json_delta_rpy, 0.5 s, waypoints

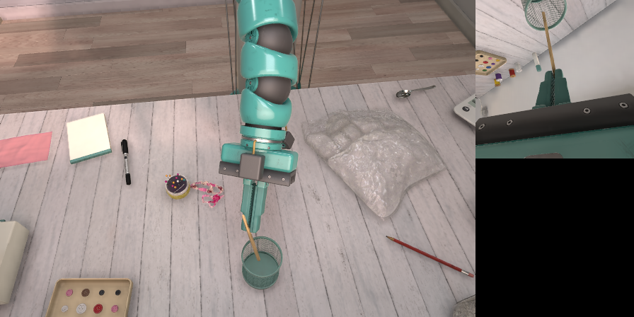R 931 -299 210, 69 -26 -68, 48 86 16, 4. Camera 1141 -349 690, -57 9 -81, 18 98 -2

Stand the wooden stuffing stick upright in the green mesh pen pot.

{"arm": {"position": {"x": -0.3, "y": -0.3, "z": -44.8}, "rotation": {"roll": 0.0, "pitch": 0.1, "yaw": -0.1}, "grip": 0.00}}
